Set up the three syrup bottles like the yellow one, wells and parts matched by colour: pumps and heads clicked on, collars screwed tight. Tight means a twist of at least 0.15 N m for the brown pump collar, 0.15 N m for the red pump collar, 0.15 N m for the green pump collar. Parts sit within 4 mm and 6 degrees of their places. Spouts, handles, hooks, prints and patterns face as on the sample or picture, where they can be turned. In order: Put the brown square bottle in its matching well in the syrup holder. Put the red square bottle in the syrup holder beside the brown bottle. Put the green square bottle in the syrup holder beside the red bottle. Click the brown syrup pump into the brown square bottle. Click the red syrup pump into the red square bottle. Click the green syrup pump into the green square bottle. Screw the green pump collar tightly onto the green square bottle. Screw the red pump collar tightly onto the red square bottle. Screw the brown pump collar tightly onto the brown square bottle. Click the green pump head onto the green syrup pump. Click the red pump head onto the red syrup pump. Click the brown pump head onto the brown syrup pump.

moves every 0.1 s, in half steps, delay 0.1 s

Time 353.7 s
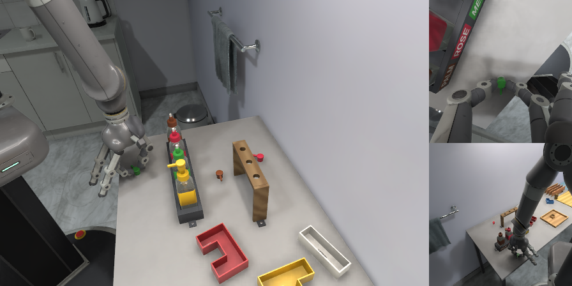C539 R430638397500600500427501432014t500482675i530614665m500519677r470615665e396476388

R502456498500496500500i500492505r500492505
R515440492500488500500i500492505r500492505
R530432486500476502500i500492505r500492505
R543428479500464502500i500492505r500492505
R551424476498458500500i500492504r500493504
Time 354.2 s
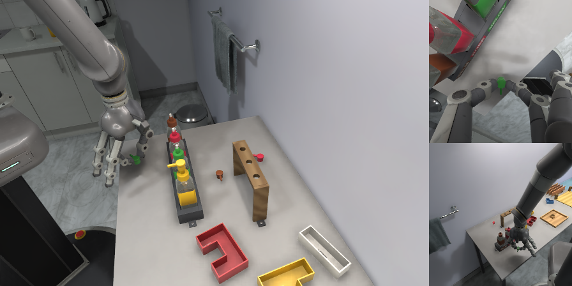C539 R435624395500600501437500422013t500482675i530604672m500519677r470604672e388470382

R556424475498454500500
R556426473500450500500
R558428471500448500500i500497501m500459477r500498501
R560428471500450500500
R562430471500452500500
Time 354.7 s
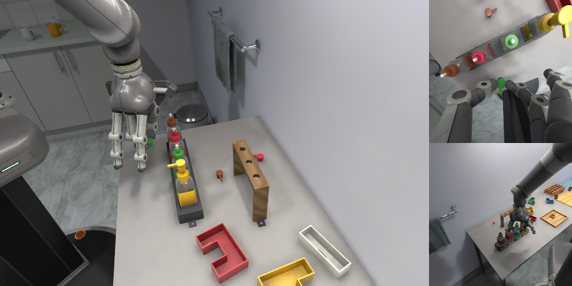C539 R452600387500600501484501401013t500482675i530595676m500519677r470598675e382464368

R562434471500454500500
R558442473500462500500
R551452476500470500500
R538474483500480500500
R526496487500488500500
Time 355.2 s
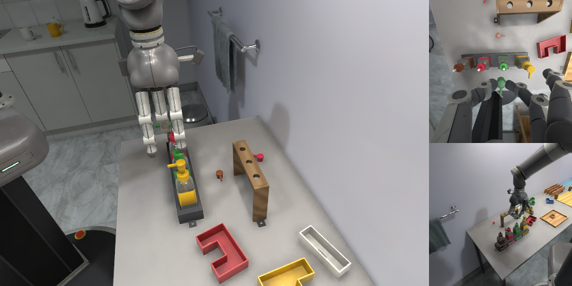C539 R467586380500600501518501402013t500482675i530595676m500519677r470598675e384464364

hold
R502500498
hold
R500500500
hold
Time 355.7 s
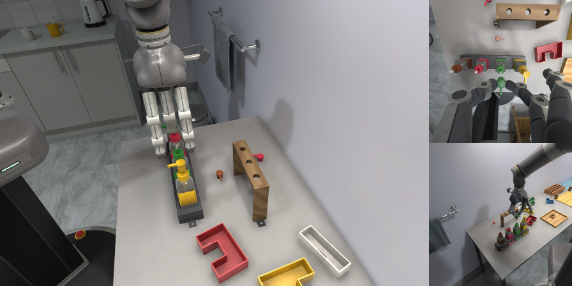C539 R468586379500600501520501402013t500482675i530595676m500519677r470598675e386465365

hold
R500514502498498500500
R500530502498496500500e514508516
R500538502500496500500
R498538500
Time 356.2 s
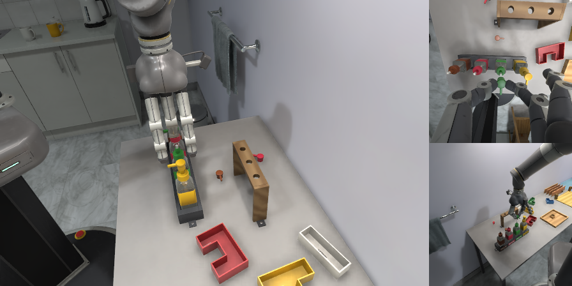C539 R468592379500600500522500403013t500482675i530595676m500519677r470598675e388466367

R498532500
R500524500
R500518500
R500516500
R500514500
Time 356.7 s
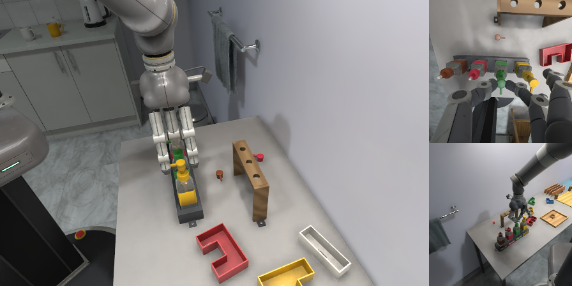C539 R468598379500600500522500403013t500482675i530595676m500519677r470598675e392468368

R498518500
R498524500
R496530498
R496534498
R494538497m500460479r500499500
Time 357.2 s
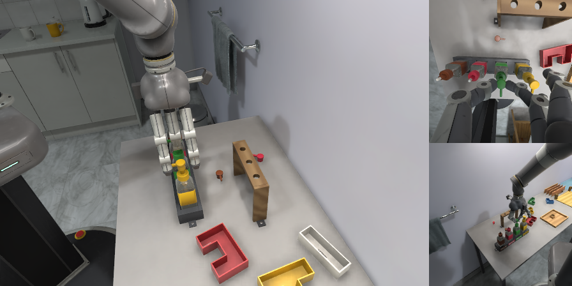C539 R469600379501600500522500402013t500482674i530595676m500519676r470598675e392468368

R500526500
hold
R500512500r500498501
R500500500
R500498500
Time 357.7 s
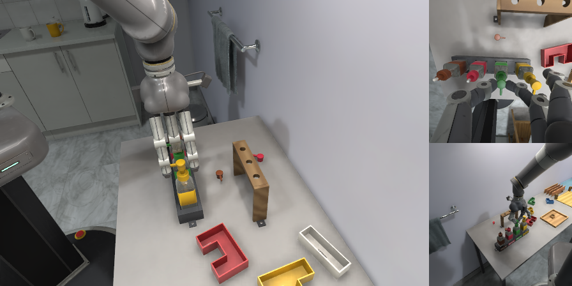C539 R468601379500600500522500402013t500482674i530595676m500519676r470595676e393469369

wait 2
Rt500520491m500469485
R500498500t500507497m500489496
Rt500499500m500501500
Rt500498500m500502500
Rt500497500m500502500
Rt500496500m500503500
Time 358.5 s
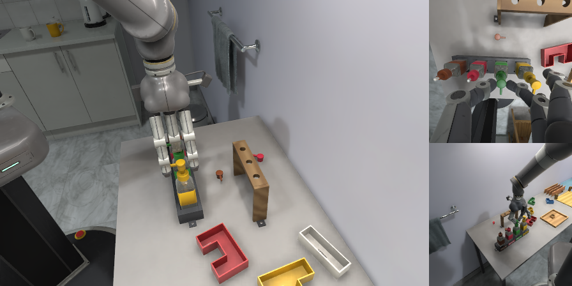C539 R468600379500600500522500403019t500479675i530595676m500522677r470595677e393468369

Rt500488500i500514493m500510500r500515492
Rt500489501i500517491m500509501r500519490
Ri500517490m500506501r500518489
R500496498i500515489r500513490
R500472498i500513490r500510492
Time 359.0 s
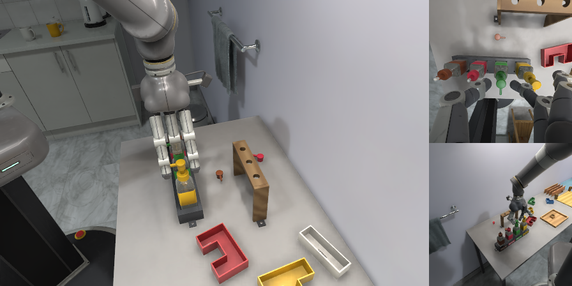C539 R468600379500600500522500403039t500468676i530614665m500531678r470614665e392468368

R500444500i500510492r500510492
R500420500
R500408500t500499500
R500400502500498502500r500501499
R500396502i500501499
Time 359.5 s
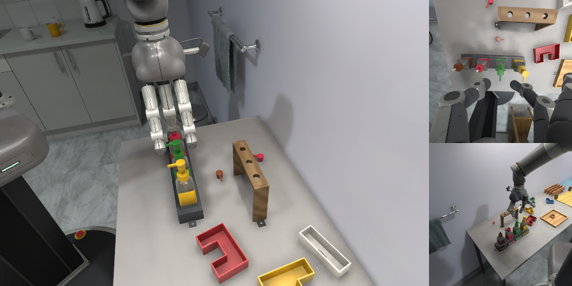C539 R468578379500600500523500403040t500467676i530624658m500531678r470624657e382463364

R500392500
R500392500
R500394502500496502500
R499396508500490502500
R497402526500478502500
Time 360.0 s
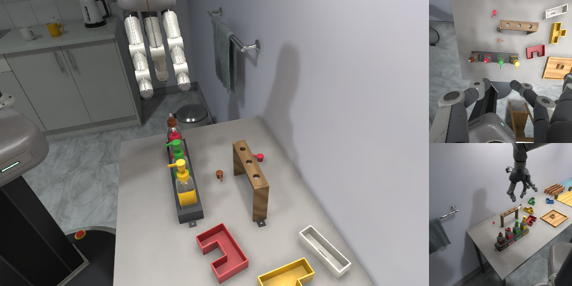C539 R468551380500600500525500403040t500467676i530625657m500531678r470625657e374461360

R492414547500466502500
R489436573500458502500
R488458593500454500500
R491484604500452500500
R493504608500450502500
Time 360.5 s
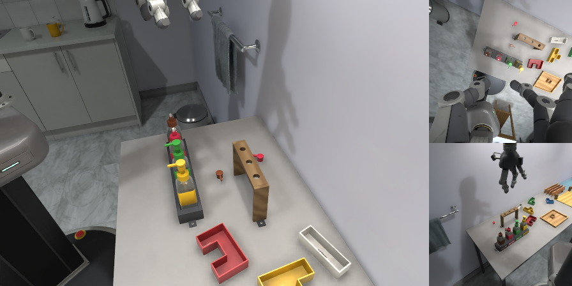C539 R466532398500600500558500418040t500467676i530625657m500531678r470625657e373461361

R497520604500446502500
R502532601500444500500e531518544
R509546594502444500500
R515558587502442500500
R527570574502440500500
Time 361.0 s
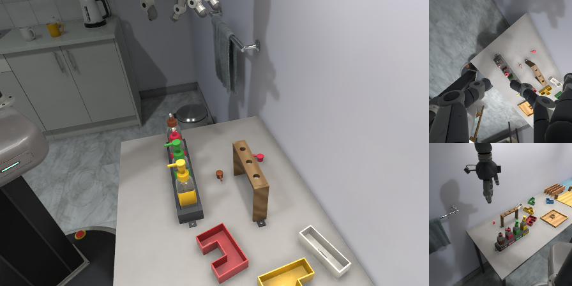C539 R467543428499600499594501465040t500467676i530625657m500531678r470625657e385467375

R535578563502440498500
R541584545502440498500
R549588530502438498500
R557592513502438498500
R561590497502438500500
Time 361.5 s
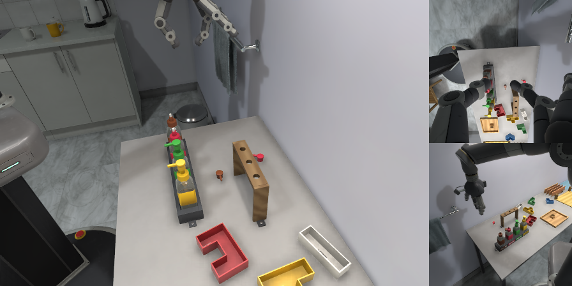C539 R479566440499600499597501524040t500467676i530625657m500531678r470625657e401478384

R562586484502440500500
R566584472502440498500
R567580464502440498500
R566576456502442498500
R565572450502446498500
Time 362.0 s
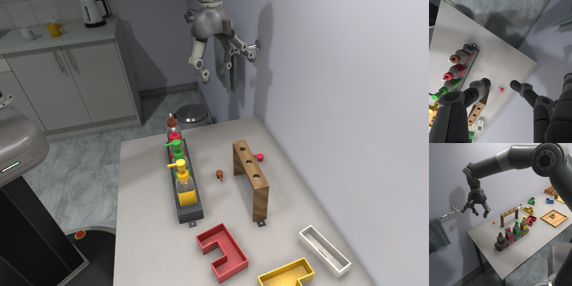C539 R495587434499600499571502571040t500467676i530625657m500531678r470625657e415488383

R563570445502448498500
R561566443502448498500
R562564439500450498500
R560562435500454498500
R558560437500458500500
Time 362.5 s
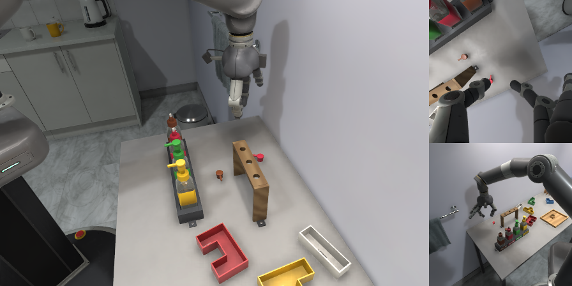C539 R514608416499600500523500597040t500467676i530625657m500531678r470625657e432505374

R554558438500464498500
R545558447500470498500
R526558467500480498500
R510560487500492498500
R502552496
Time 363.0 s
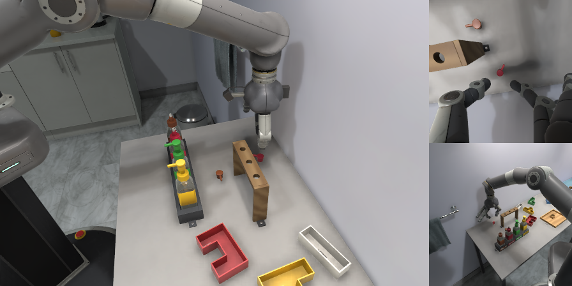C539 R524625405499600500499500600040t500467676i530625657m500531678r470625657e440518369

R500538498500500500500
R500520500
hold
hold
hold
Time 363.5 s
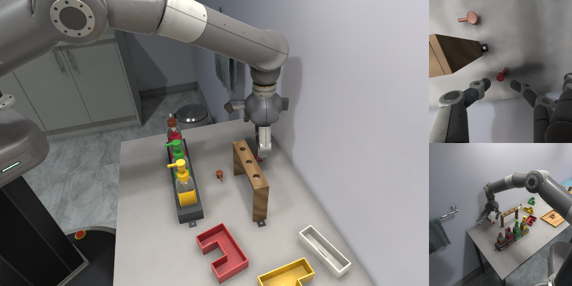C539 R524630405499600500499500600040t500467676i530625657m500531678r470625657e441522370

R500510498500494498500t500504500m500496500
R500522498500490498500t500505500m500495500
R498530500500492500500t500505500
R500530500500496500500t500505500m500495500
R500522500500498500500t500505500m500495500
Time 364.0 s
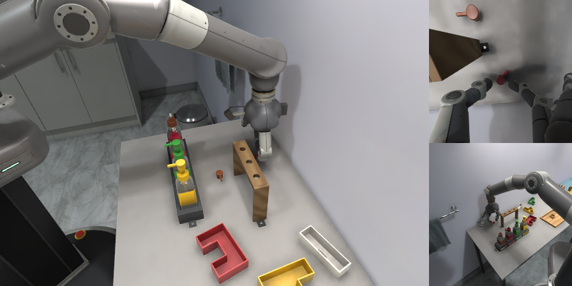C539 R524636405500600500494500600030t500472676i530625657m500526678r470625657e442525369

R500516500t500505500
Rt500505500m500495500
Rt500505500m500495500
Rt500505500
Rt500502500m500499500
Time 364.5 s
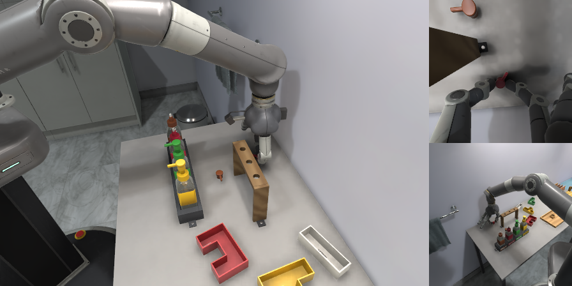C539 R524638405500600500493500600018t500478676i530625657m500520678r470625657e443526370

Rt500509496i500497503m500485494r500497503
Rt500519491i500493506m500469485r500493506
Rt500527486i500493506m500458476r500493506
Rt500526487i500492506r500492506
Ri500492506r500492506
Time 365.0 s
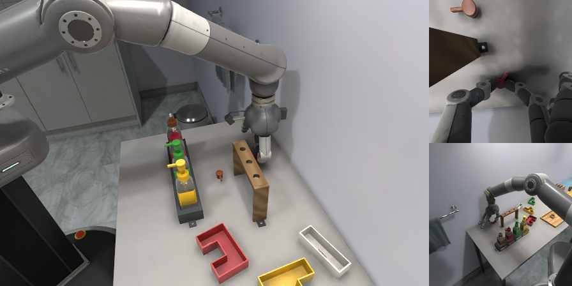C539 R524638405500600500493500600013t500481675i530617663m500518677r470617663e443526370

Ri500492506r500492506
R500496500i500492505r500492505
R500472500500498500500i500492505r500492505
R498442500500496500500i500492505r500493505
R490416497500492500500i500492505r500492504
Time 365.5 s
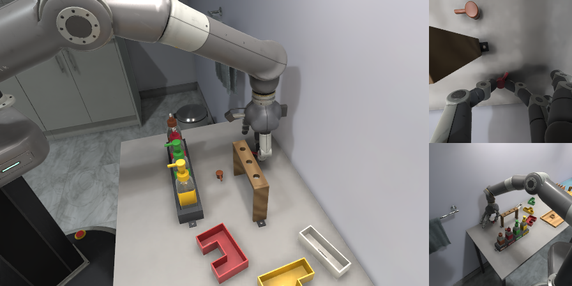C539 R524632405500600500492500600013t500481675i530605671m500518677r470606671e441522369

R482402496500486500500i500493504r500496502
R468398496500480500500i500496502r500500499
R454404494500476502500r500497501
R441412491500476502500i500498500
R429418491500474502500r500494503
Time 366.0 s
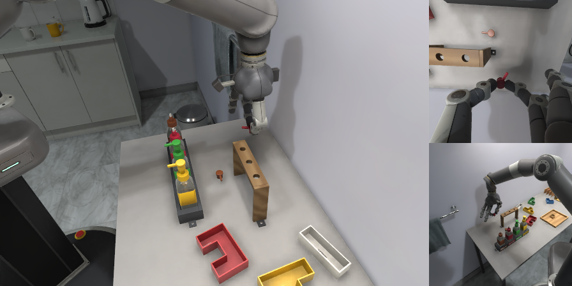C539 R514605403501600500473500596013t500481675i530598675m500518677r470599674e431500363

R419428490500474502500i500497501r500495502
R413436489500474502500
R407446486500472502500e426426483
R403452486500474502500e423432484
R399458487498476502500
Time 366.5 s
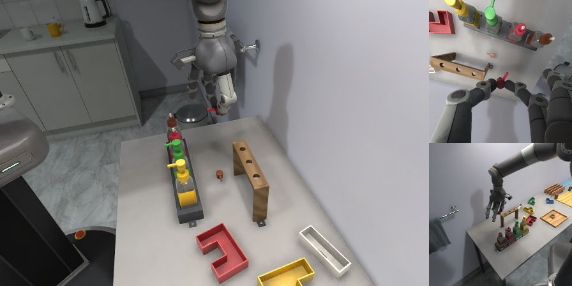C539 R490588400501600500449500586013t500481675i530595676m500518677r470594676e410477357

R399468487500476504500
R403480486500480504500
R415494487500484502500
R438510492500490502500
R466520496500494502500
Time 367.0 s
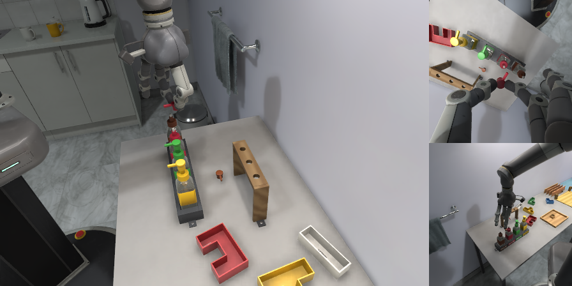C539 R466584397501600500435501576013t500481675i530595676m500518677r470594676e391466354

R488516499
R496506500
hold
hold
R502514502
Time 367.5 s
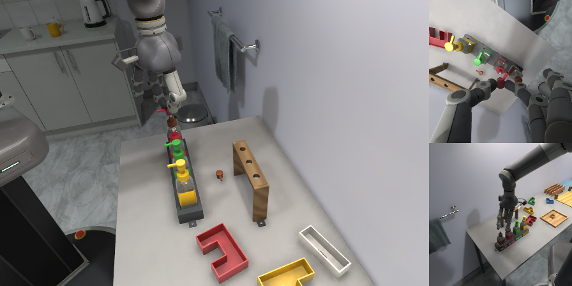C539 R464586397500600500434500575013t500481675i530595676m500518677r470594676e391466354

R500530502500502502500
R500538500
R500538500
R498530500
R498522500
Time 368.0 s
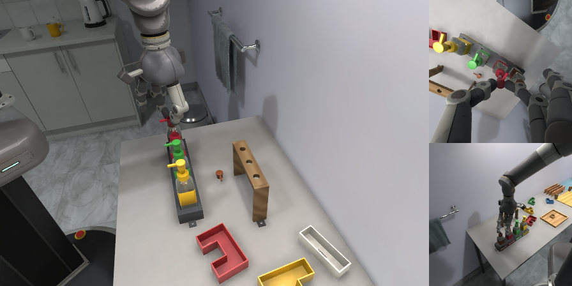C539 R464596397499600500435499576013t500481675i530595676m500518677r470594676e397469354

R498518500
R500516498
R500514498
R500518500
R500522500
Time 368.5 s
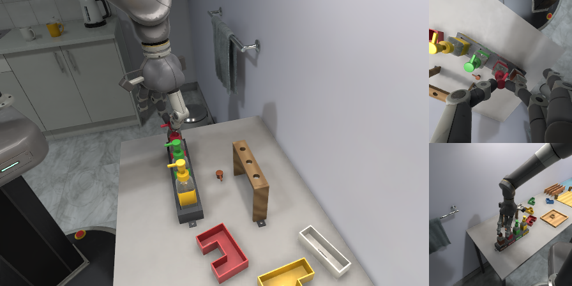C539 R464599397500600500435500576013t500482674i530595676m500518677r470594676e398470354

R500528498
R500534498
R498530500
R496524500
hold
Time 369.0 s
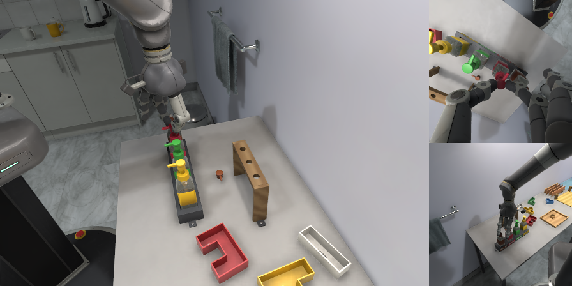C539 R464601397500600500435500576013t500482673i530595676m500518676r470594676e400470354

R498510500
R498498500
R498498500
hold
hold
hold
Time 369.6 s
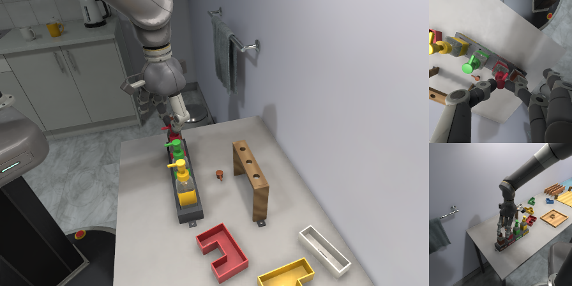C539 R464600397499600500435499576013t500481674i530595676m500518677r470594676e399470354

R500498500t500514495m500478491
Rt500501500m500499500
Rt500499500m500501500
Rt500498500m500502500
Rt500496499m500502499
Rt500491500i500508496m500508500r500509496
Rt500488501i500518490m500510501r500519489
R500494500t500492501i500520488m500508501r500520489
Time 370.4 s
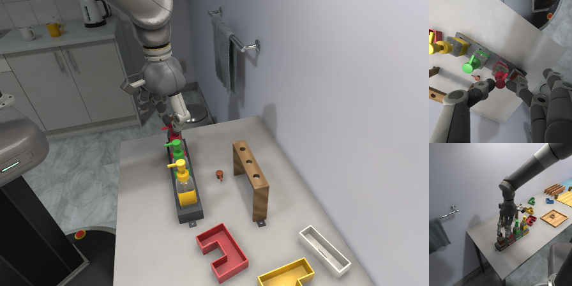C539 R464600397499600500435500576027t500474674i530599674m500524677r470599674e399470354

R500474500i500518488r500518488
R504458499500504498500t500498501i500513490r500513490
R523460493500516496500m500501500r500508493
R546474486502532496500i500505496r500505495
R569496480505548495500r500503498
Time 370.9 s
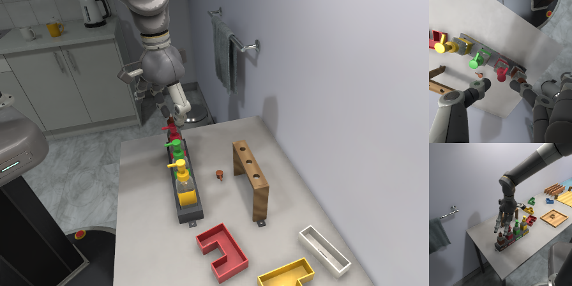C539 R468592396502600501442500581040t500467676i530622659m500530678r470622659e396469354

R579516478505560491500i500501499
R573536481503566488500
R560552485502566486500
R546564490500566486500i500503497
R531574492500566486500
